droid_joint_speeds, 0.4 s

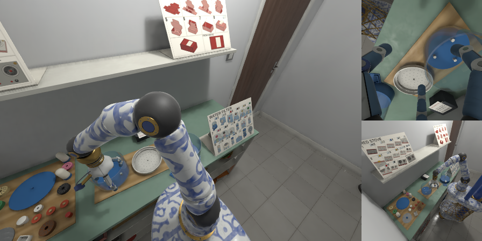R joints -13 21 34 110 -15 52 46, 376 280 1040, 1 2 -100, 99 13 1, 111, tips 0 -65 147, 54 32 147, -54 31 146. Torso joints 593. Base. Camera 12 110 1622, 63 -36 -69, -50 -87 0

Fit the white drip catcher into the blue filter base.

[-0.33, 0.25, -0.06, -0.33, -0.13, 0.11, 0.33, 0.32, 0.000, 0.015, 0.000, -0.011, -0.008, 0.000, 0.011, -0.008, 0.000, 0.000, 0.000, 0.000, 0.000]
